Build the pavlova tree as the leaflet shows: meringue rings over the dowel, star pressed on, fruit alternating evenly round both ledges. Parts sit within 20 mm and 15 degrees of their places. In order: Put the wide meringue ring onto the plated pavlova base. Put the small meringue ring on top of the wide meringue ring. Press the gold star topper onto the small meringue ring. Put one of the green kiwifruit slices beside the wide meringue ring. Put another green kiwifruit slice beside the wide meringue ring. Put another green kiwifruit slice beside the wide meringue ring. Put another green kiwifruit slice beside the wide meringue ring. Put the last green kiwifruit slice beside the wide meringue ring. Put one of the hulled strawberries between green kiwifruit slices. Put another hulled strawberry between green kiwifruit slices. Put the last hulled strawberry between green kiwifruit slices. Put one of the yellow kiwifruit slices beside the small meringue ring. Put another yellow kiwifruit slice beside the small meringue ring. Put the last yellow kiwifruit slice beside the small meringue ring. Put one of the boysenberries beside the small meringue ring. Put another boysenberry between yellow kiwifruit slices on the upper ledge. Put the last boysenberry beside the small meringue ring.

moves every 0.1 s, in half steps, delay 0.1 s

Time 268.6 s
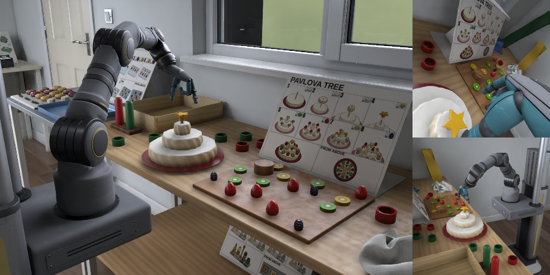C519 R479577574500600500587500450053t513494604i513583605m505536563e442528507

R570524438500520500500t500509500i500494500
R579552431500524500500t500504500i500495500
R579568431500526500500t500503500i500496500
R576576432500528500500t500506500i500492500m500500498
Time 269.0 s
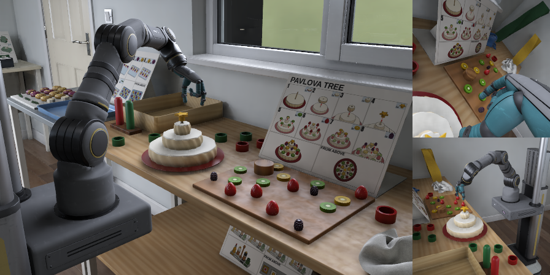C519 R489579565500600500581500442035t513506605i513572605m505536563e444526503

R574580433500528500500t499500500i500499500m500501500
R574580433500528500500t500500499i500502500
R573580435500528500500t500498500m500500501
R573580435500528500500
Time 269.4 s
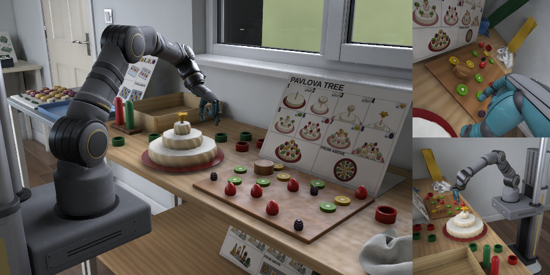C519 R502592554500600500570500429032t512508605i513569605m505537562e449526502

R570576438500524500500
R565570441500520500500
R555560450500516500500
R544548461500512500500
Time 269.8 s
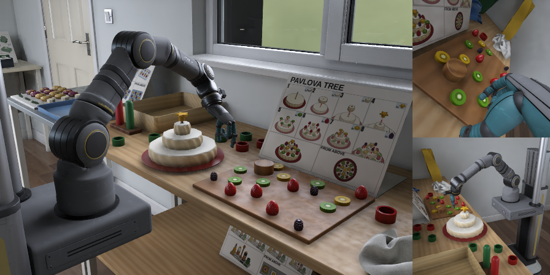C519 R514606544500600500559500419033t513507605i513571605m505536563e456530503

R529532474500508500500
R516516487
Re508502495
hold
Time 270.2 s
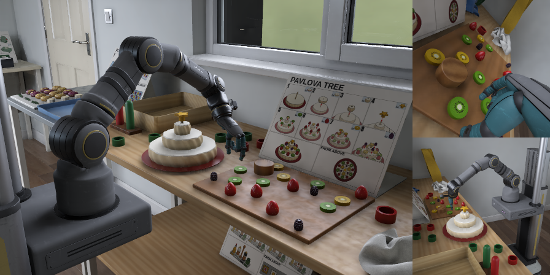C519 R520613538500600500554500416033t513507605i513571605m505536563e459533503

hold
hold
R507514498
R514528497
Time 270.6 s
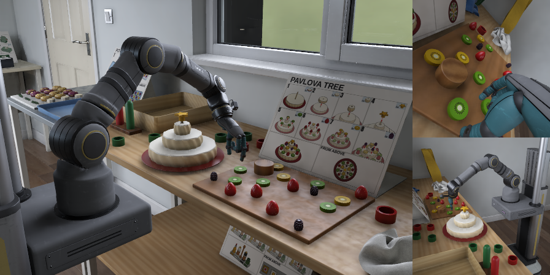C519 R520613538500600500554500416033t513507605i513571605m505536563e460533503

R520542497
R522544498
R516542497
R511534500
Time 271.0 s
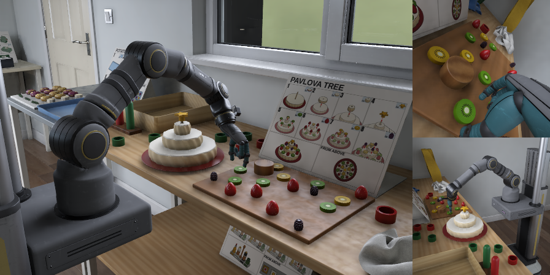C519 R523619538500600500554500416033t513507605i513571605m505536563e462537504

R504522500
hold
hold
Rt500503500i500497500
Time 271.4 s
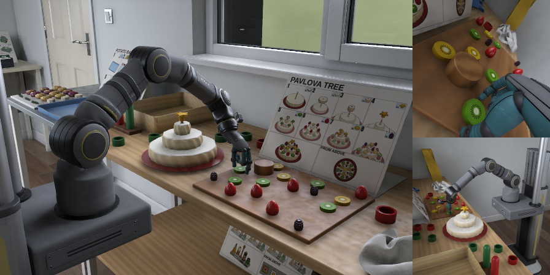C519 R524623538500600500554500416033t513507605i513571605m505536563e463539505

Rt500509500i500491500
Rt500512500i500488500
Rt500508500i500493500
Rt500503499m500500499
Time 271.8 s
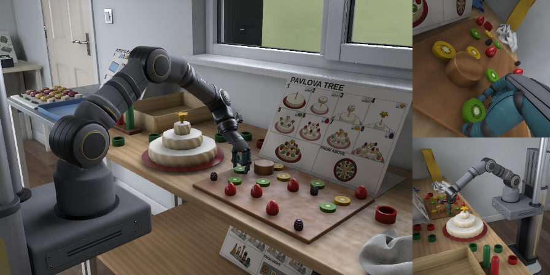C519 R524623538500600500554500416023t513514605i513564605m505536563e463539505

Rt500505499i500494499m500500497
hold
Rt501507499i501492499m500500497
Rm500500497
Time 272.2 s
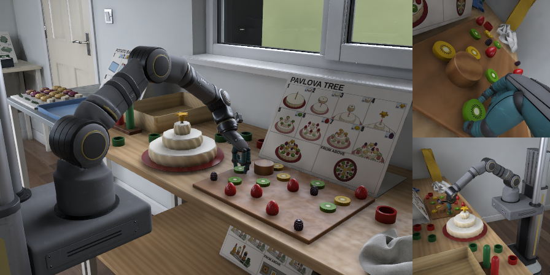C519 R524623538500600500554500416021t513515604i513562605m505536560e463539505

Rt501507499
Rt500507499m500500497
hold
hold
R499476502500498500500m500501498
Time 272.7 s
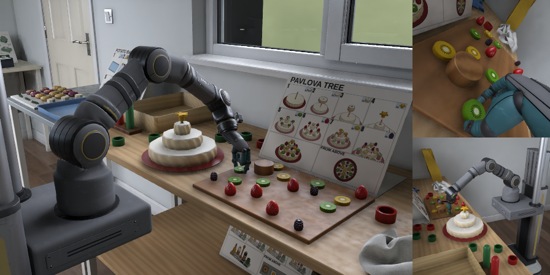C519 R524623538500600500554500416020t513516604i513561605m505537556e463539505

R495450507500494500500
R481424527500486500500
R465414549500476500500t500507499i500493499
R449414573500468500500
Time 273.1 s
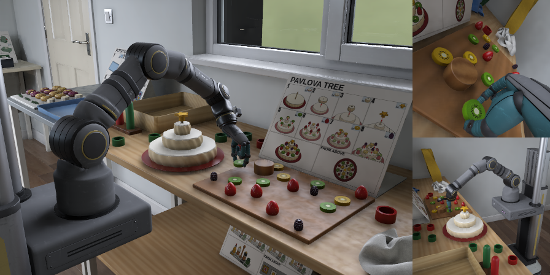C519 R523617539500600500557500418019t513517604i513560605m505538554e462536504

R438422586500462500500
R433432595500458500500
R431440600500456500500
R431444600500454500500
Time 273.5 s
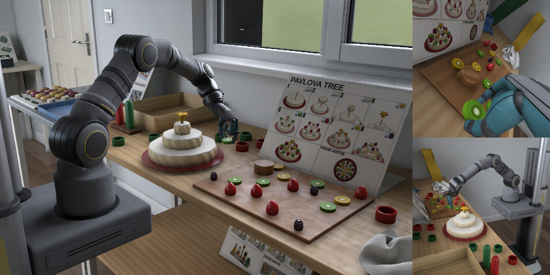C519 R513603553500600500573500431019t512517604i513560605m505538554e455532505

R431448600500454500500
R432450598502454501500
R432454598502454501500
R431460600500454500500
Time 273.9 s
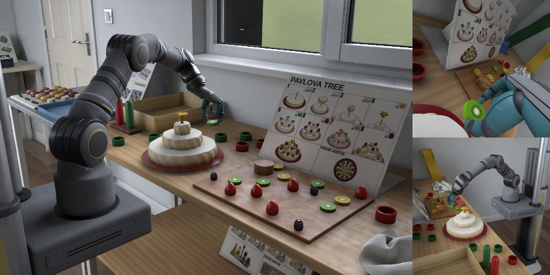C519 R501594571500600500588500453018t512517604i513560605m505538554e449532508

R428472601500454500500
R429506600500454500500
R436540592502456501500
R453576570502462501500
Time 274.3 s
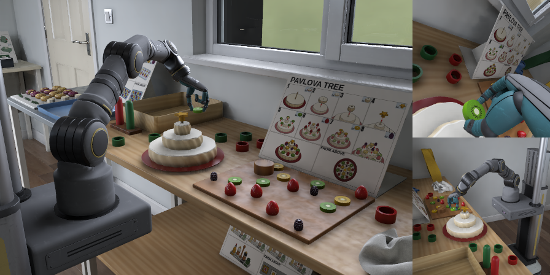C519 R489589588500600499598500479018t512517604i513559605m505538554e445538515

R467594548502468501500e500528517
R485596524502474501500e508516507
R494586511502480501500
R499566502
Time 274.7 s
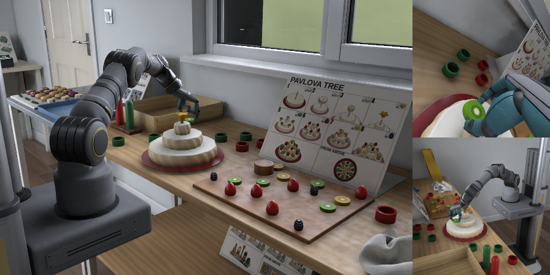C519 R482603598500600499600500500018t512517604i513559605m505538554e444544519

R500548500t501505499i501495499
R501528498t500502500i500498500
Rt500499500i500501500
Rt500498500i500501500
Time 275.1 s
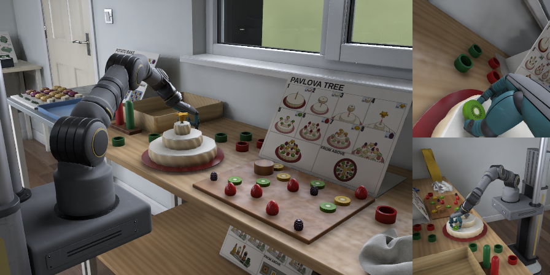C519 R482613599500600500600500505019t513517604i513560605m505538554e444546519

R503500499t500498500i500502500
Rt500498500i500502500
Rt500495500i500507500m500500501
Rt500495500m500499504
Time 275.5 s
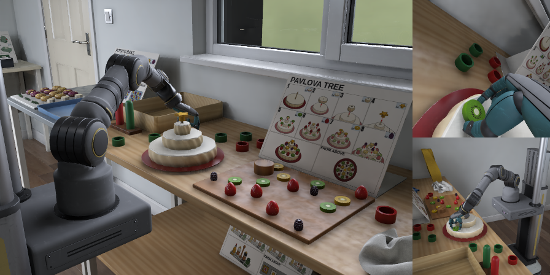C519 R482614599500600500600500505022t512515604i512562606m505538554e444546519

R501498498m500500505
Rt500499500m500500505
Rm500500504
hold
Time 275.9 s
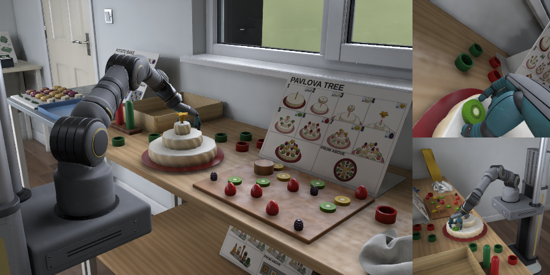C519 R482614599500600500600500505030t512510604i513568606m505537559e444546519

Rm500500502
Rm500500501
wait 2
R503470499
R501440498500502500500t500497500i500502500
R501402498500504500500
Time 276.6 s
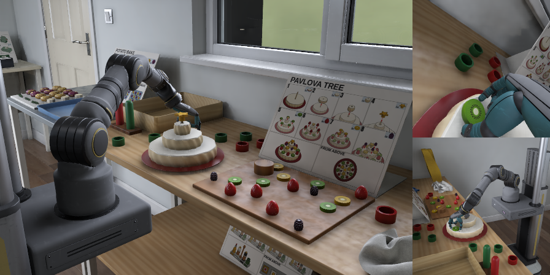C519 R482613599500600500600500505029t512511604i513568606m505537562e444546519

R501382496500506500500i500502500
R506368485500508500500
R514368469500508500500
R525388439500510500500
